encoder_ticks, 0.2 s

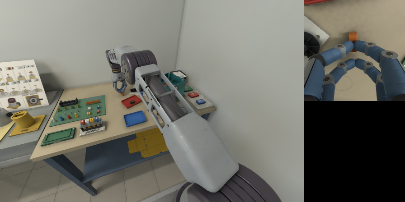R joints -11 64 40 0 75 -93, 1068 153 38, 0 0 -100, -24 97 0, 0, tips 18 -8 145, 18 7 145, -18 7 146, -18 -4 146. Torso joints 319. Base. Head -19 39. Camera 321 162 502, 74 -26 -63, -33 -94 0
1918,2780,2509,2046,2904,995,0,18,-8,145,18,7,145,-18,7,146,-18,-4,146,319,0,0,2048,1830,2489

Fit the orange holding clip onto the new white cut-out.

1924,2747,2509,2047,2937,978,0,18,2,140,18,-9,137,-18,-10,137,-18,13,137,319,0,0,2048,1830,2489
